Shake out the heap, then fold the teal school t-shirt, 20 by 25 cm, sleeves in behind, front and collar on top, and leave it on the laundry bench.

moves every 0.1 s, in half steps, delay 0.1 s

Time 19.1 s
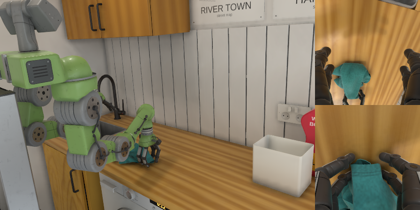C516 R478663574500600500431500427038t518473647i518527647m482527647r482471647e451612502 L415618630521595522558470575126t518574647i518426647m482426647r482574647e378604559

Rt500506500i500494500m500494500r500506500
Rt500506500i500494500m500494500r500506500
Rt500506500i500494500m500494500r500506500
Rt500506500i500494500m500494500r500506500
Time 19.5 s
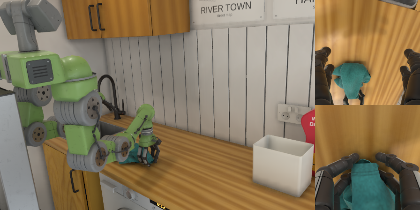C516 R478663574500600500431500427024t518480647i518520647m482521647r482477647e451612502 L415618630521595522558470575126t518574647i518426647m482426647r482574647e378604559

Rt500506500i500494500m500494500r500506500
Rt500506500i500494500m500494500r500506500
Rt500506500i500494500m500494500r500506500
R500502497t500506500i500494500m500494500r500506500
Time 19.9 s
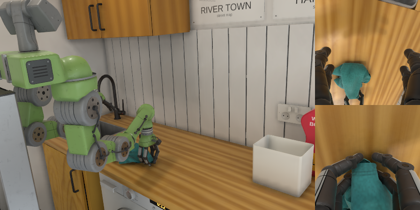C516 R478663574500600500431500427010t518488647i518514647m482515647r482483647e451612502 L415618630521595522558470575126t518574647i518426647m482426647r482574647e378604559

Rt500506500i500494500m500494500r500506500
Rt500506500i500494500m500494500r500506500
Rt500506499i500494499m500493499r500506499
R500504497t500506499i500494499m500493499r500507499
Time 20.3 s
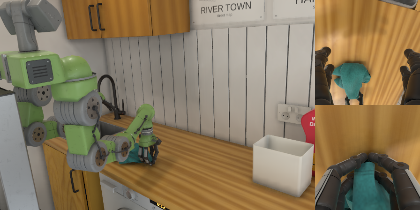C516 R478663574500600500431500427000t518494647i518508647m482510647r482488647e451612502 L415618630521595522558470575126t518574647i518426647m482426647r482574647e378604559

Ri500493499m500493499r500507499
R500502497m500493499r500507499
Rm500492499r500508499
Rt500510495i500486493m500486493r500514493
Rt500520489i500473484m500473484r500527485
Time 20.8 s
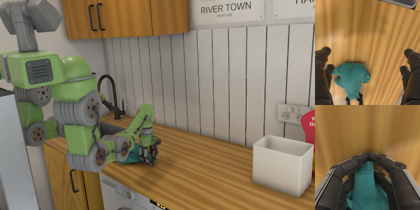C516 R478663574500600500431500427000t518495648i518507649m482508649r482489649e451611502 L415618630521595522558470575126t518574647i518426647m482426647r482574647e378604559

Rt500528483i500462474m500462474r500538475
Ri500463474m500462474r500539475
Rt500527483
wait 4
R500504497
hold
hold
hold
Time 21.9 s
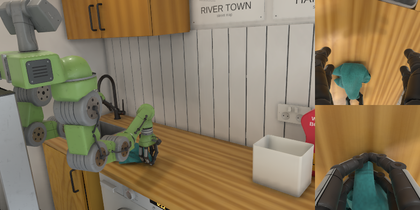C516 R478663574500600500431500427000t518497647i518506648m482507648r482490648e451611502 L415618630521595522558470575126t518574647i518426647m482426647r482574647e378604559

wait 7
R499502496
hold
R500504497
hold
hold
hold
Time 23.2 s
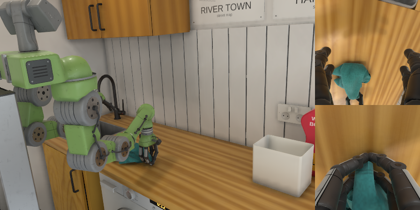C516 R478663574500600500431500427000t518497647i518506648m482507648r482490648e451611502 L415618630521595522558469575126t518574647i518426647m482426647r482574647e378604559

hold
hold
hold
hold
R500502497
hold
R500504497
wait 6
R497484500
R494468502
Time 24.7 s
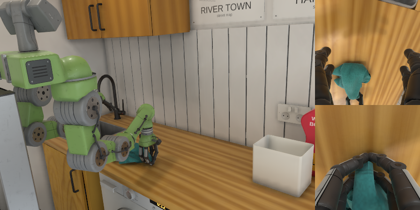C516 R478662574500600500431500427000t518497647i518506648m482507648r482490648e451611502 L415618630521595522558470575126t518574647i518426647m482426647r482574647e378604559

R494444508
R492428512
R490418516503500497500
R490420519503500497500
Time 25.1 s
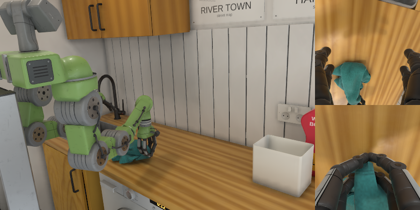C516 R476649577501600501431501427000t518497647i518506648m482507648r482490648e451604505 L415618630521595522558470575126t518574647i518426647m482426647r482574647e378604559

R491420523506500498500
R492422525509500498500
R494424524512500495500
R495422525512500495500
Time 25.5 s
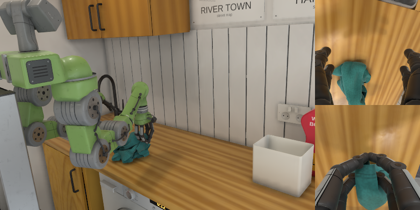C516 R475633582503600507431507428000t518497647i518506648m482507648r482490648e450596509 L415618630521595522558470575126t518574647i518426647m482426647r482574647e378604559

R498422523512500495500
R501420520513500494500
R504420515513500494500
R508420512512498495500
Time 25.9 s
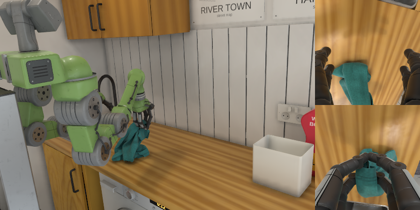C516 R475617587507599516432516429000t518497647i518506648m482507648r482489648e450589511 L415618630521595522558470575126t518574647i518426647m482426647r482574647e378604559

R511418509513500497500
R514420507513500497500
R514420507513500494500
R514420507513500494500
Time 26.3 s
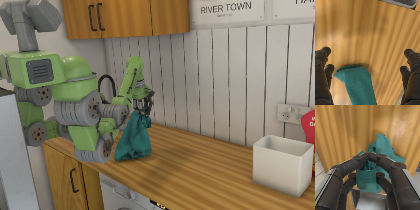C516 R477600590510597524433524430000t518497647i518506648m482506648r482489648e452581513 L415618630521595522558470575126t518574647i518426647m482426647r482574647e378604559

R514420507513500494500
R515418506513500494500
R515418506513500494500m500463475
R515420506515500496500
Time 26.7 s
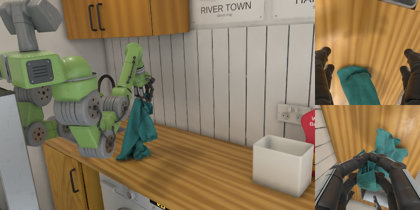C516 R481583593513593533434533433000t518497647i518506648m482506647r482489648e453573515 L415618630521595522558470575126t518574647i518426647m482426647r482574647e378604559

R514420504515500496500
R514420504513500494500
R513418502513500494500
R513418502513500494500
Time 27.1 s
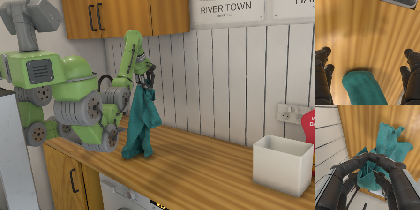C516 R484566595517589541435542436000t518497647i518506648m482506647r482489648e455564517 L415618630521595522558470575126t518574647i518426647m482426647r482574647e378604559

R511418501513500494500
R511418501513500494500
R511418501513500494500
R510418499513500494500
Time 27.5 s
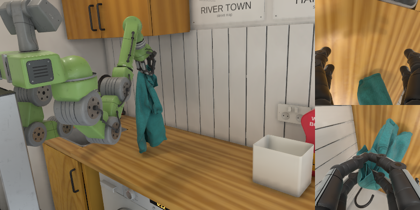C516 R486549596520585549437549440000t518497647i518506648m482506647r482489648e456555518 L415618630521595522558470575126t518574647i518426647m482426647r482574647e378604559

R510420499512500495500
R509418498512500495500e505444496 Le501502502
R509418498513500494500
R510416497513500494500
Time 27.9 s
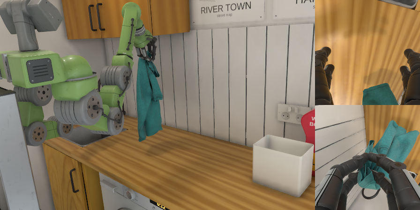C516 R488533597523580556439556444000t518497647i518506648m482506647r482489648e457544518 L415618630521595522558470575126t518574647i518426647m482426647r482574647e378605559

R509418495513500494500
R507420496512500495500
R506436498510500497500
R505452496507500496500
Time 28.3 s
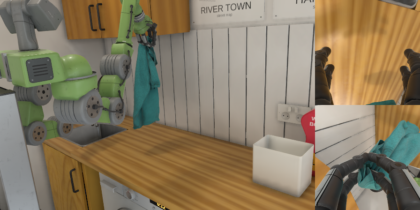C516 R490517597525575561441562448000t518497647i518506648m482506647r482489648e458534519 L415618630521595522558470575126t518574647i518426647m482426647r482574647e378605559

R502474496
hold
hold
hold
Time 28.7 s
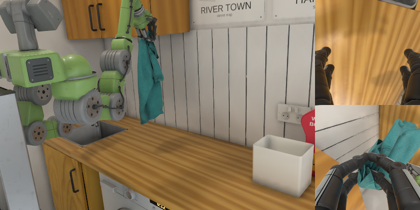C516 R491514598526574562441563449000t518497647i518506648m482506647r482489648e458532519 L415618630521595522558470575126t518574647i518426647m482426647r482574647e378605559

hold
hold
R499498493
hold
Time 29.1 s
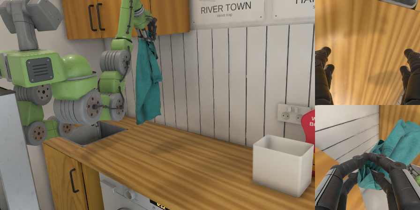C516 R490514598526574562441563449000t518497647i518506648m482506647r482489648e458532519 L415618630521595522558470575126t518574647i518426647m482426647r482574647e378605559

hold
R500498494
hold
hold
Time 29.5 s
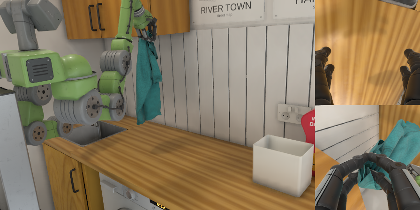C516 R491514597526574562441563449000t518497647i518506648m482506647r482489648e459532519 L415618630521595522558470575126t518574647i518426647m482426647r482574647e378605559

hold
hold
hold
hold
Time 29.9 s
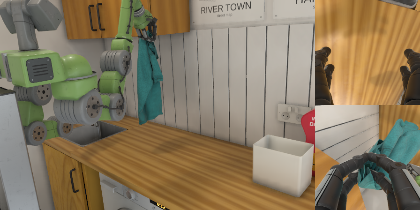C516 R491514597526574562441563449000t518497647i518506648m482506647r482489648e459532519 L415618630521595522558470575126t518574647i518426647m482426647r482574647e378605559

hold
hold
hold
hold
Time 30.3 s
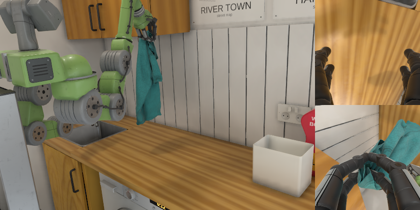C516 R491514597526574562441563449000t518497647i518506648m482506647r482489648e459532519 L415618630521595522558470575126t518574647i518426647m482426647r482574647e378605559

hold
hold
hold
hold
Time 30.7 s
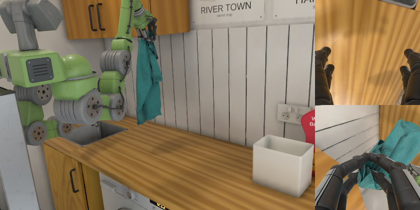C516 R491514597526574562441563449000t518497647i518506648m482506647r482489648e459532519 L415618630521595522558470575126t518574647i518426647m482426647r482574647e378605559

hold
hold
hold
R497506484502500499500 L500496497498502494500
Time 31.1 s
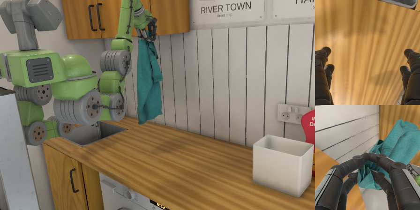C516 R491514597526574562441563449000t518497647i518506648m482506647r482489648e459532519 L415618630521595522558470575126t518574647i518426647m482426647r482574647e378605559

R495516473 L502494499495506488500
R494530458503502497500 L504492499492510481500
R491538450503502497500 L507490499487514475500
R493546448 L510490497485514470500
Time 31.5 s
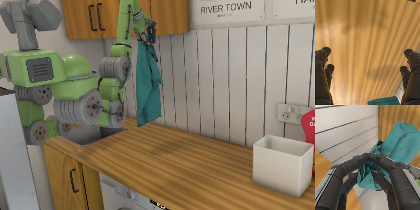C516 R489520590528572564442566452000t518497647i518506648m482506647r482489648e457541515 L417617630534593514559467573126t518574647i518426647m482426647r482574647e376603561

R497550453502500499500 L513490497485514470500
R502554459 L516490497485514470500
R503556463e502556480 L519490497487512472500
R504560468 L522492492487512472500
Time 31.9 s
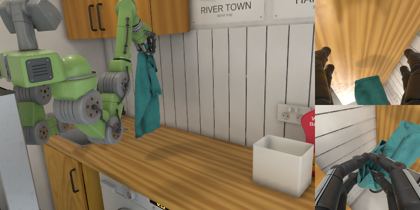C516 R489530582529570565443567453000t518497647i518506648m482506647r482489648e457555509 L420615630554584501559462571126t518574647i518426647m482426647r482574647e374601564

R505562469 L525494489485510470500
R505560472497500500500 L528492490485510470500
R505560475 L527494488485510473500
R506550482497502500500 L524494488490508479500
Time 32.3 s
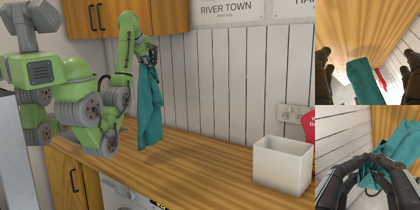C516 R491543577529571564443567452000t518497647i518506648m482506647r482489648e457568505 L427613628569571488556458571126t518574647i518426647m482426647r482574647e373602567

R505538488497502500500 L518496490493504485500
R502520493 L510496494495502491500
R500506494
L500498497
